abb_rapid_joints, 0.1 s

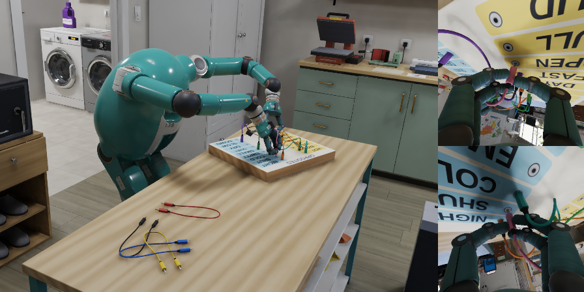R joints 107 41 -78 93 61 -62 -14, 618 36 71, 49 27 -83, -17 96 21, 0, tips 0 -11 130, 12 10 132, -12 2 129. L joints 62 87 -42 115 101 -49 -91, 507 225 71, 28 -54 -80, 67 71 -24, 0, tips 0 12 130, 12 -10 132, -12 -2 129. Torso joints 395. Base. Camera 1202 -1532 705, -45 82 -35, 87 50 6
T_ROB_R: MoveAbsJ [107.1,40.8,-78.5,92.6,61.0,-62.0,-13.5], vmax, fine, tool0;
T_ROB_R: g_MoveTo 0.4;
T_ROB_R: Set_thumb [0.0,-11.4,130.3];
T_ROB_R: Set_index [11.5,10.3,132.4];
T_ROB_R: Set_middle [-11.5,1.8,128.8];
T_ROB_L: MoveAbsJ [62.2,87.4,-41.8,114.8,101.0,-48.8,-91.1], vmax, fine, tool0;
T_ROB_L: g_MoveTo 0.4;
T_ROB_L: Set_thumb [0.0,11.7,129.7];
T_ROB_L: Set_index [11.5,-9.9,132.1];
T_ROB_L: Set_middle [-11.5,-1.8,129.1];
Set_torso [395.4];
Set_base [0.0,0.0,0.0];

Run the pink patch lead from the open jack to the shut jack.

T_ROB_R: MoveAbsJ [106.9,40.6,-78.6,92.4,60.7,-61.8,-13.5], vmax, fine, tool0;
T_ROB_R: g_MoveTo 0.0;
T_ROB_R: Set_thumb [0.0,4.6,118.3];
T_ROB_R: Set_index [11.5,-6.9,122.4];
T_ROB_R: Set_middle [-11.5,-6.7,123.2];
T_ROB_L: MoveAbsJ [62.0,87.2,-41.9,114.8,100.7,-48.5,-91.1], vmax, fine, tool0;
T_ROB_L: g_MoveTo 0.0;
T_ROB_L: Set_thumb [0.0,-4.2,118.7];
T_ROB_L: Set_index [11.5,6.6,122.2];
T_ROB_L: Set_middle [-11.5,5.9,123.9];
Set_base [-0.1,0.0,0.0];
